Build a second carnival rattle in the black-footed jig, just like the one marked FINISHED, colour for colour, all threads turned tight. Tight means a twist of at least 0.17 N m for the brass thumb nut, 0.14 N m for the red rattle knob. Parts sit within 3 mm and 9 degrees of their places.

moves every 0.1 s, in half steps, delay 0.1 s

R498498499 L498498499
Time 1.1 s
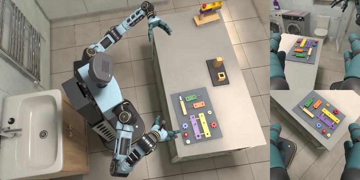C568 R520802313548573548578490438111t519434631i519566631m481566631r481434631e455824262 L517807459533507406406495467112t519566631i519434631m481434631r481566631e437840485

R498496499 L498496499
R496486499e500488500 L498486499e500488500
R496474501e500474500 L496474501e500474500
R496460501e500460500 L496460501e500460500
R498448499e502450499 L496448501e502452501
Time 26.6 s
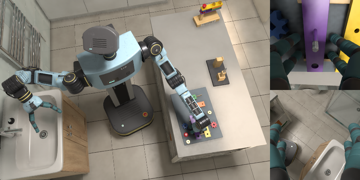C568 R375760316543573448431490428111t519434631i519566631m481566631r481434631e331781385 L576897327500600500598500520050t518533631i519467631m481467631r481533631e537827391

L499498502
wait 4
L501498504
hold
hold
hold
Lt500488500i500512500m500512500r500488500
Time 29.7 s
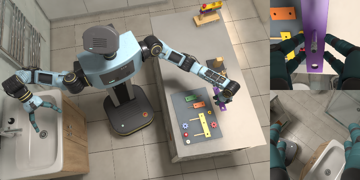C568 R376760316543573448431490428111t519434631i519566631m481566631r481434631e331781385 L616861371500600499598500519029t518522631i519477631m481477631r481522631e557817419

L545458621
L538462624502502499500
L531468626502502499500
L526472629e502470579
L519478633502502501500e499460591
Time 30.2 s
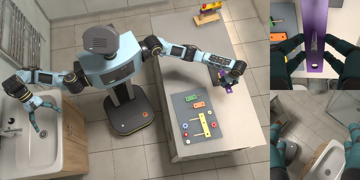C568 R376760316543573448431490428111t519434631i519566631m481566631r481434631e331781385 L626853399500600499599500517029t518522631i519477631m481477631r481522631e559813434

L511482633e492458593
L504484633502504501500e483462587
L502486633e479470573
L500496610502502499500e480484551
L499516568
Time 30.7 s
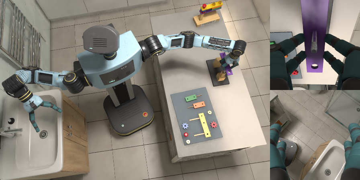C568 R376760316543573448431490428111t519434631i519566631m481566631r481434631e331781385 L628849429500600499599500515029t518522631i519477631m481477631r481522631e556805452

L498524531
L498518508502500501500
hold
hold
hold
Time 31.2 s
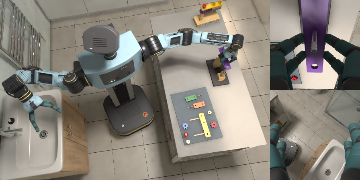C568 R376760316543573448431490428111t519434631i519566631m481566631r481434631e331781385 L628852435500600500599500515029t518522631i519477631m481477631r481522631e554806453

hold
hold
hold
L497500497
hold
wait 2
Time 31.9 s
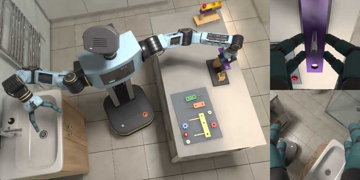C568 R376760316543573448431490428111t519434631i519566631m481566631r481434631e331781385 L628853435500600500599500515029t518522631i519477631m481477631r481522631e554806453

hold
L501502498
L499508498502502501500
L499510498501502502500
L499512498
L501512498
L498512499
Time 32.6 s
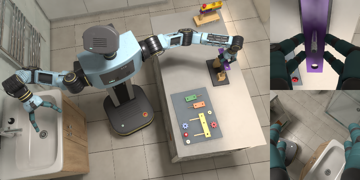C568 R376760316543573448431490428111t519434631i519566631m481566631r481434631e331781385 L628855435499600501599501514029t518522631i519477631m481477631r481522631e555806453

L498512499
L498512499
L498512499
L498512499
L500512500
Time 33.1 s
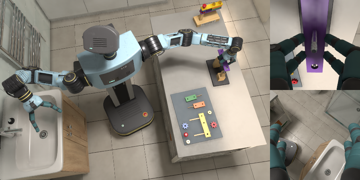C568 R376760316543573448431490428111t519434631i519566631m481566631r481434631e331781385 L628858435499600501599501514029t518522631i519477631m481477631r481522631e554807452

L500512500
L498512499
L498512499
L498512499
L498512499
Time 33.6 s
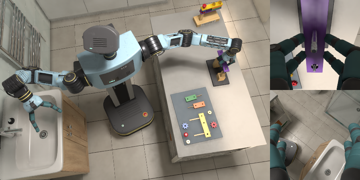C568 R376760316543573448431490428111t519434631i519566631m481566631r481434631e331781385 L628861435499600501599501514029t518522631i519477631m481477631r481522631e554808452

L498512499
L498512499
L498512499
L500512500
L500512500
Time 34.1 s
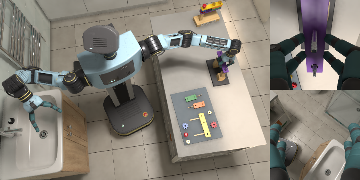C568 R376760316543573448431490428111t519434631i519566631m481566631r481434631e331781385 L628864435499600501599501514029t518522631i519477631m481477631r481522631e554809451

L500512500
L498512499
L498512499
L498512499
L498512499
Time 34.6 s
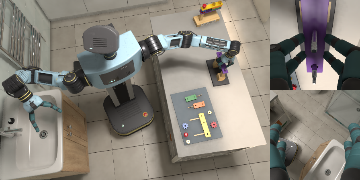C568 R376760316543573448431490428111t519434631i519566631m481566631r481434631e331781385 L628867435499600501599501514029t518522631i519477631m481477631r481522631e554809451

L498512499
L498512499
L500512500
L500512500
L501510498
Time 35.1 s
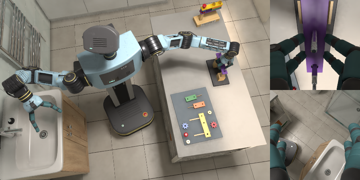C568 R376760316543573448431490428111t519434631i519566631m481566631r481434631e331781385 L628871435499600501599501514029t518522631i519477631m481477631r481522631e554810450

L498498499
Lt500479492i500535482
hold
hold
hold
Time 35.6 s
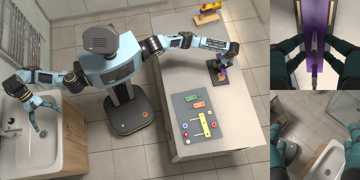C568 R376760316543573448431490428111t519434631i519566631m481566631r481434631e331781385 L628871435499600501599501514029t518522631i519477631m481477631r481522631e554810450

hold
Lt500480492i500533483m500532485r500469485
L501498498t500490497i500517494m500516495r500484495
Lt500501500i500499500m500499500r500501500
L499496498t500502500i500498500m500498500r500502500
L498492499t500504500i500496500m500496500r500504500
L498476499t500509500i500492500m500491500r500509500
L500456500t500509500i500492500r500509500
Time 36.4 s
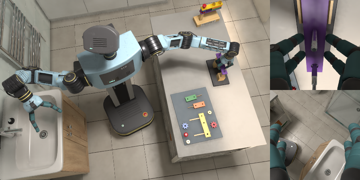C568 R376760316543573448431490428111t519434631i519566631m481566631r481434631e331781385 L628869434499600501599501514040t518528631i519472631m481472631r481528631e554810450

L501430498t500505500i500495500m500495500r500506500
L503412488500498500500
L512422454502492501500
L522442417502482501500
L529468388504474501500
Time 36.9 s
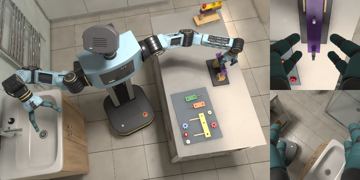C568 R375760316543573448431490429111t519434631i519566631m481566631r481434631e331781385 L630854427499600501598500519050t518533631i519467631m481467631r481533631e558805449

L528484377504468501500
L516494382505454503500
L502498391505438503500
L488502396505428503500
L479504399507424504500
